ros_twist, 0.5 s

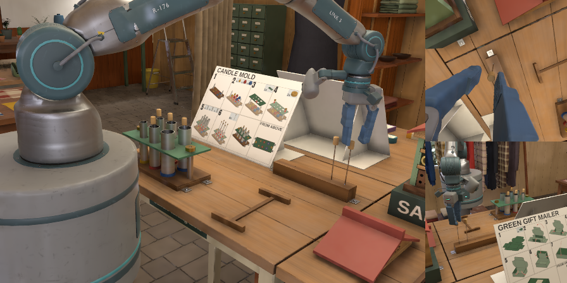R 747 71 172, 0 0 -100, -96 27 0, 30. Base. Camera 60 -791 522, 31 89 -33, 95 -32 3

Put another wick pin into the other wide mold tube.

twist: {linear: {x: 0.004, y: -0.001, z: -0.025}, angular: {x: 0.00, y: 0.00, z: 0.00}}
gripper: {position: 0.030}
cmd_vel: {linear: {x: 0.000, y: 0.000}, angular: {z: 0.000}}
